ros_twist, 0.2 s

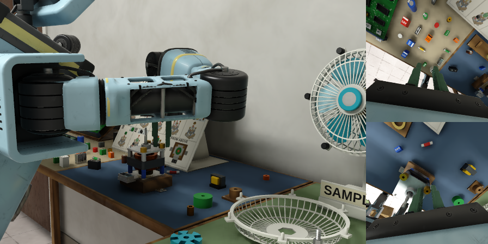R 461 -92 122, 0 0 -100, 72 -69 0, 22. L 403 332 171, 0 0 -100, 35 -94 0, 29. Base. Camera -249 -971 371, 66 73 -17, 75 -66 1

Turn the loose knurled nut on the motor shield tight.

right_twist: {linear: {x: 0.000, y: 0.000, z: 0.000}, angular: {x: 0.00, y: 0.00, z: 1.12}}
right_gripper: {position: 0.000}
left_twist: {linear: {x: 0.000, y: 0.000, z: 0.000}, angular: {x: 0.00, y: 0.00, z: 0.00}}
left_gripper: {position: 0.029}
cmd_vel: {linear: {x: 0.000, y: 0.000}, angular: {z: 0.00}}
